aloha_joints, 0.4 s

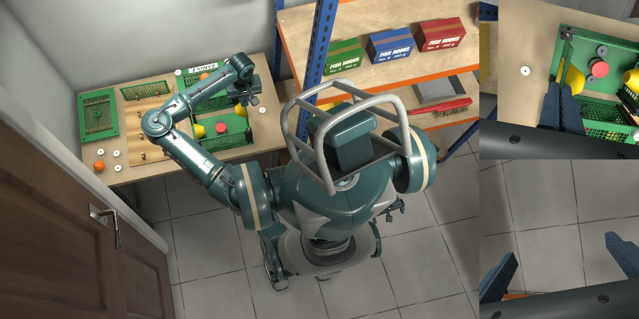R joints 22 34 -124 56 -131 32 -110, 56 -375 435, -29 -25 -92, -7 97 -24, 110. L joints 95 40 -92 107 94 -91 66, 436 147 988, 0 0 -100, 2 100 0, 3. Torso joints 396. Base. Camera -281 261 2205, 39 -4 -92, -22 -97 -5
[1.657, 0.702, -1.599, 1.869, 1.638, -1.581, 1.145, 0.02, 0.386, 0.588, -2.159, 0.982, -2.282, 0.557, -1.920, 1.00, 0.396, 0.000, 0.000, 0.000]

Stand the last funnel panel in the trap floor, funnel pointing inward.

[1.641, 0.703, -1.607, 1.871, 1.621, -1.566, 1.145, 0.00, 0.386, 0.588, -2.159, 0.982, -2.282, 0.557, -1.920, 1.00, 0.396, 0.000, 0.000, 0.000]
